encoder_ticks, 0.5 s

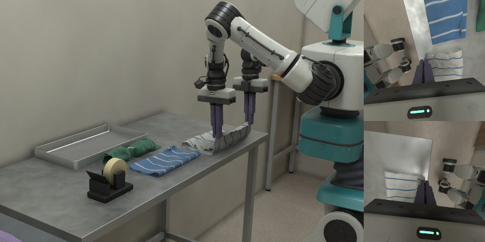R joints 74 35 -70 106 -95 103 161, 418 -130 901, -7 4 -100, -100 5 7, 3. L joints 125 16 -135 100 -51 56 144, 429 94 900, -7 -3 -100, 100 -5 -7, 3. Torso joints 334. Base. Camera -417 1601 1446, 53 -80 -28, -83 -56 3
2891,2445,1249,3254,965,3218,3885,3,3466,2232,508,3190,1463,2688,3687,3,334,0,0,2048

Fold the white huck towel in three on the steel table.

2975,2378,1155,3014,1063,3202,3747,1,3326,2205,593,2927,1500,2886,3559,5,335,0,0,2048
